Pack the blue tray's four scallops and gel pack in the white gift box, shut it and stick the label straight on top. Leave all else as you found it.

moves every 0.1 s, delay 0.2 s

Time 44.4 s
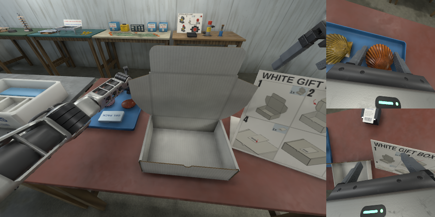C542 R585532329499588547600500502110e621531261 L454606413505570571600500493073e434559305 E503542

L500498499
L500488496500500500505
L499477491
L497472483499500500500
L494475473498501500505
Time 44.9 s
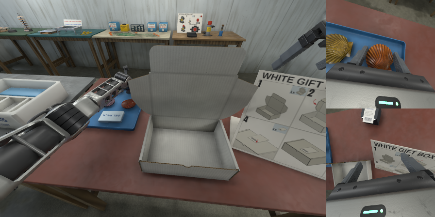C542 R585532329499588547600500502110e621531261 L454604413505570571600500493071e432560304 E503542

L491481461498502501500
L489487451497502501500
L488490446496502501500
L488491445496503501500
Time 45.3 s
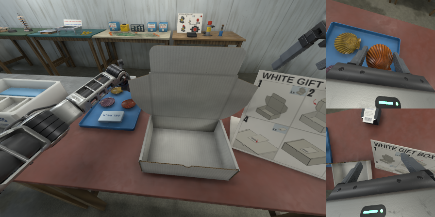C542 R585532329499588547600500502110e621531261 L452594402505572570600501492071e417563299 E503542

L489491445496503502500
L491490445496502502500
L494490445496502502500
L498490445495502502500
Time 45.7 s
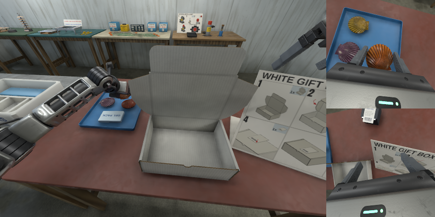C542 R585532329499588547600500502110e621531261 L447589378506575566599503488071e400565287 E503542

L504490445494502502500
L509489446494502502500
L516488448494501502500
L523488450494501502500
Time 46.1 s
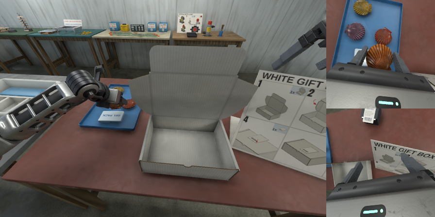C542 R585532329499588547600500502110e621531261 L446585355505579561599505485071e389563278 E503542

L532489455494501502500e517500520
L539491460494501502500e524493531
L545493467496501501500e531485538
L549496473497501500500e536483539
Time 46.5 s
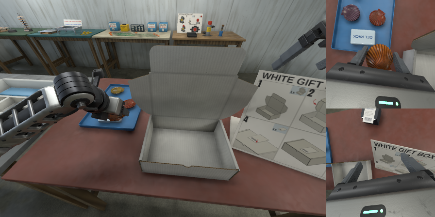C542 R585532329499588547600500502110e621531261 L455580334504583555598507483071e391563281 E503542

L552498478498502499500e541480538
L554500483e545477536
L556502488501502498500e548475531
L556503492501502497500e548473525
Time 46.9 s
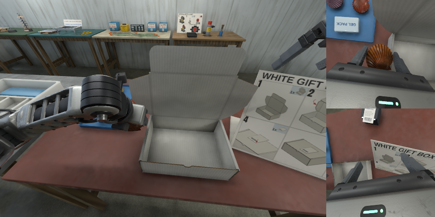C542 R585532329499588547600500502110e621531261 L475578321504586551598507482071e406556297 E503542

L556503494501503497500e549470520
L557504495502503497500e549468516
L557505496502503497500e549477510
L555507498502502496500e549492503
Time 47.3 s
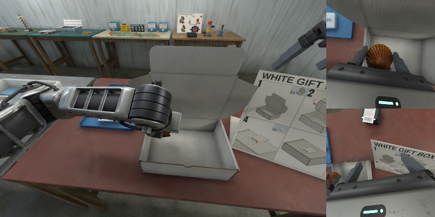C542 R585532329499588547600500502110e621531261 L499579317507585552598505479071e427544308 E503542

L550515501502502496500e541505499
L543524504502502497500
L528533508
L515539512
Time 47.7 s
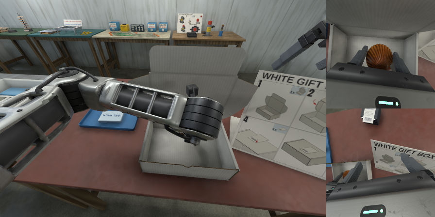C542 R585532329499588547600500502110e620531261 L522583317512583555597501476071e447539311 E503542

L506537513500501499500
L504530512
L503523512
L502518511
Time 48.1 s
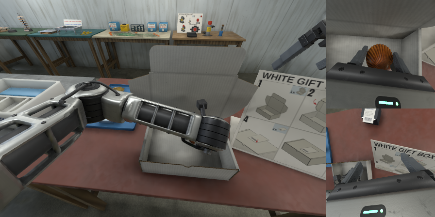C542 R585532329499588547600500502110e621531261 L530598321514582556597501475071e453546309 E503542

L501510506
L500503502500500500516
L500500500
hold
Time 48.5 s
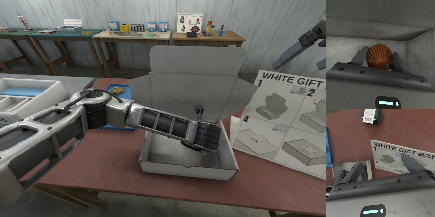C542 R585532329499588547600500502110e620531261 L531605325514582556597500475071e453550308 E503542

hold
hold
hold
hold
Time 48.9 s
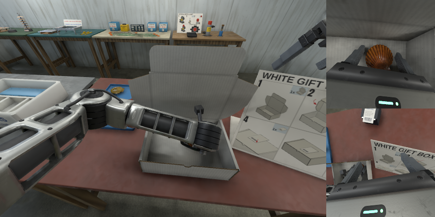C542 R585532329499588547600500502110e620531261 L531606325514582556597500475087e453550308 E503542

L500487498
L499473495
L497463493
L494459493
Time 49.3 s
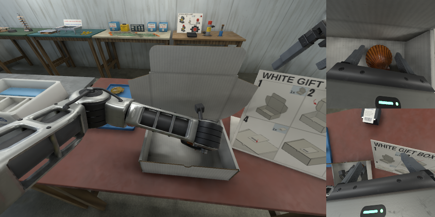C542 R585532329499588547600500502110e620531261 L531602325514582556597500475087e453549308 E503542

L483460495
L470466496499500500505
L458479499e457486504
L449490502499500500503
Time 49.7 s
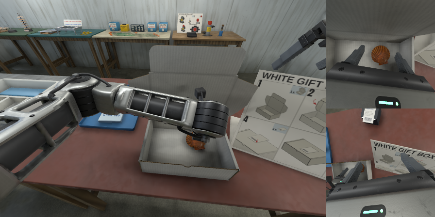C542 R585532329499588547600500502110e620531261 L526585322515582556597500475087e450541310 E503542

L445496504
L444498504499501501504
L445499505
L445500506500500500503
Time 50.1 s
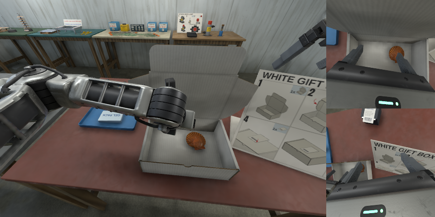C542 R585532329499588547600500502110e620531261 L504580323515582555597499474099e429537310 E503542

L445500509e442494471
L445501512
L446502516501500501500
L447504518501499501500
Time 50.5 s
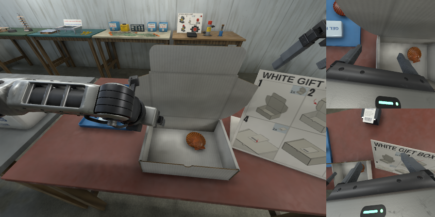C542 R585532329499588547600500502110e620531261 L478580326515582555596500474102e397535296 E503542

L449504522502498501500
L450505525503498501500
L453506529503498500500e478497468
L456507534503498500500e485497476
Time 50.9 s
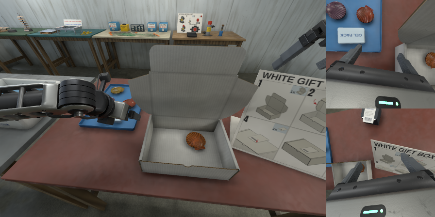C542 R585532329499588547600500502110e620531261 L458582334514581557597501475102e384535283 E503542

L460508539503497500500e492498487
L465508543504496500500
L471507547504495500500
L477508550504495500500
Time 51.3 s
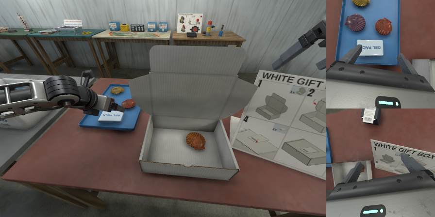C542 R585532329499588547600500502110e621530261 L440585349512579560598502478102e377534273 E503542

L482508552504495499500
L487508554504495499500
L490509555503494499500
L493508555503494499500e527504530
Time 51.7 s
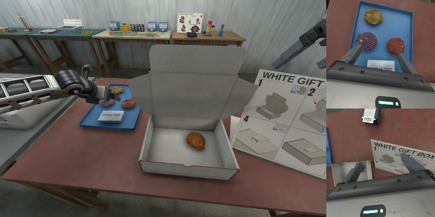C542 R585531329499588547600500502110e620530261 L430588371508575565599502486102e380537278 E503542

L494508553504494498500
L494507550504495498500
L496507538502496499500
L499503525502497500500
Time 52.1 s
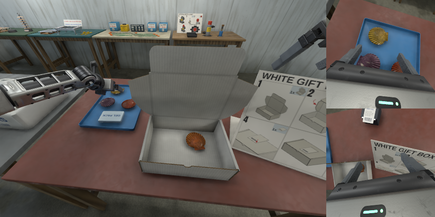C542 R585532329499588547600500502110e620531261 L426592394504572569600501494102e391540291 E503542

L501501512
hold
hold
hold
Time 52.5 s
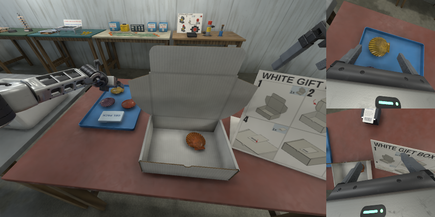C542 R585532329499588547600500502110e621531261 L425594403502570571600500497102e400542297 E503542

hold
L500508507
L500516514
L500521518
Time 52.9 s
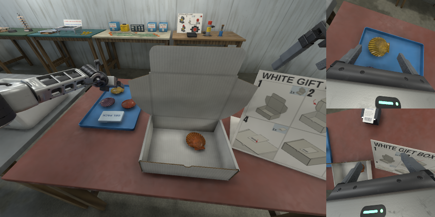C542 R585532329499588547600500502110e621531261 L425594403502570571600500497102e400542297 E503542

L500521519
L500519518
L500517515
L500510509500499500500
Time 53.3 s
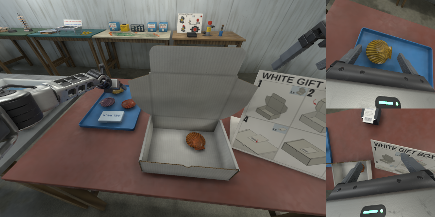C542 R585532329499588547600500502110e621531261 L425602411502571571600500497102e410547302 E503542

hold
hold
hold
hold
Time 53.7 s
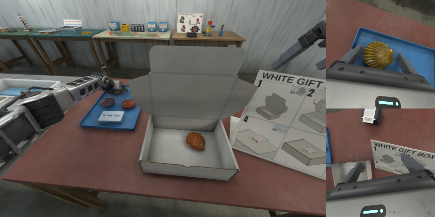C542 R585532329499588547600500502110e621531261 L425606414502571571600500498102e420550305 E503542

L500500500500500500495
hold
L500500500500500500495
hold
L500500500500500500495
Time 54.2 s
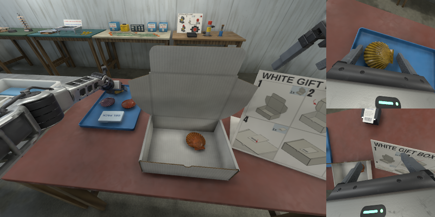C542 R585532329499588547600500502110e621531261 L425606414501571571600500498097e420550305 E503542

hold
L500500500500500500495
hold
L500500500500500500495
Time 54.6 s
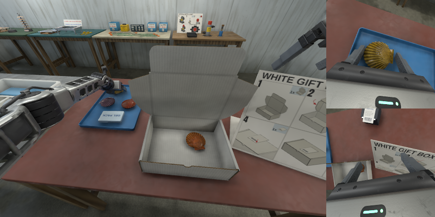C542 R585532329499588547600500502110e621531261 L425606414501571571600500498082e420550305 E503542

hold
L500500500500500500495
hold
L500500500500500500495
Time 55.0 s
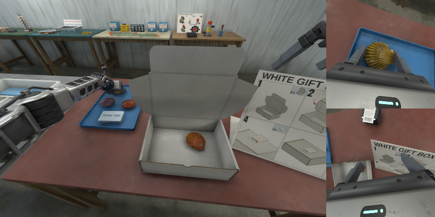C542 R585532329499588547600500502110e621531261 L425606414501571571600500498079e420550305 E503542

hold
L500500500500500500495
hold
L500500500500500500505
L500498500
L500488497500500500505
L500477492
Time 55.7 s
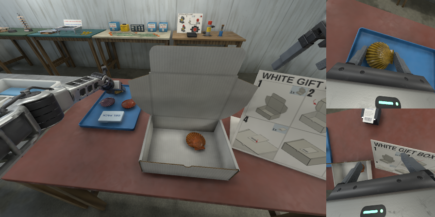C542 R585532329499588547600500502110e621531261 L425606414501571571600500498074e420550305 E503542

L501473484
L503474475499501500500
L507479463498501500500
L510484453497501500500
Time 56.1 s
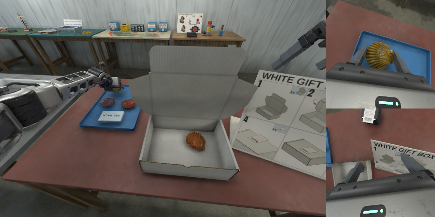C542 R585532329499588547600500502110e621531261 L426598411501571571600500498074e410545303 E503542

L512487449497501500500
L512489448497501501500e471488477
L513489448497500501500
L514488448496500501500
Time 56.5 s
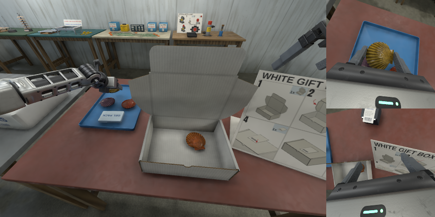C542 R585532329499588547600500502110e621531261 L429591392502573569600501497074e393540292 E503542

L515488449496501501500
L517488450495501502500
L519488451495500503500
L521488451495500503500
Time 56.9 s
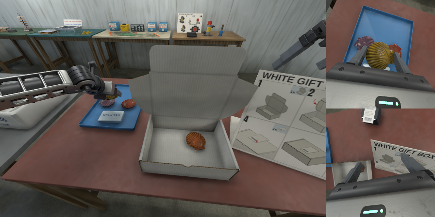C542 R585532329499588547600500502110e620531261 L435585370501575566600502496074e384536283 E503542

L522488452495500503500e499490500
L524488453494500503500e504492506
L529490455494500503500e511492515
L534492457495500503500e517494522
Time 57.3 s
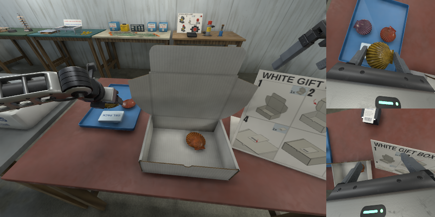C542 R585532329499588547600500502110e621531261 L444579347497580560600507496074e382532282 E503542

L539494462496500502500
L544496468497501500500
L548500474498501499500
L551503479499501498500
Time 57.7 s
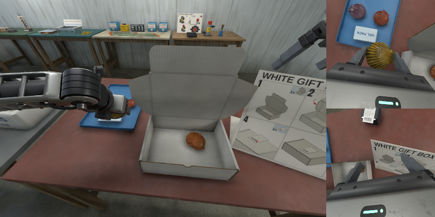C542 R585532329499588547600500502110e621531261 L457576331494583556599509496074e389531289 E503542

L553506484500501497500e551503531
L553507488501502496500
L553509491502502496500
L552512493502501496500
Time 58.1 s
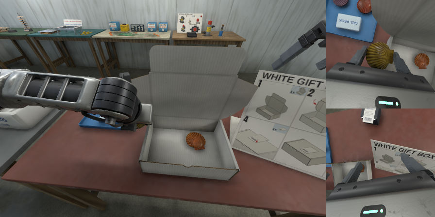C542 R585532329499588547600500502110e620531261 L478577322497584555600507495074e408532303 E503542

L546520497501501497500
L536527502501501497500
L521535507501501498500
L509539511
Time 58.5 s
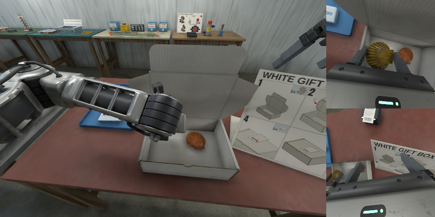C542 R585531329499588547600500502110e620530261 L502584319503582557600502493074e433538310 E503542

L502536513
L500529512
L500521512
L501516511e499503499
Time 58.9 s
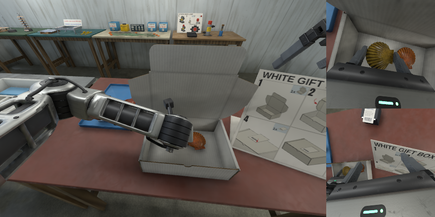C542 R585531329499588547600500502110e620530261 L506599324504582557600500492074e434546309 E503542

L500509506
L500503502500500500515
hold
L500500500
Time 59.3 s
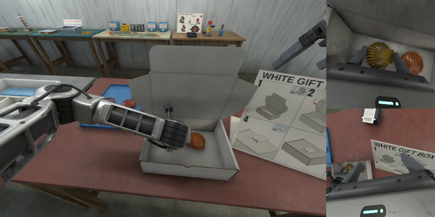C542 R585532329499588547600500502110e620531261 L506605327504582557600500492074e434547309 E503542

hold
hold
hold
hold
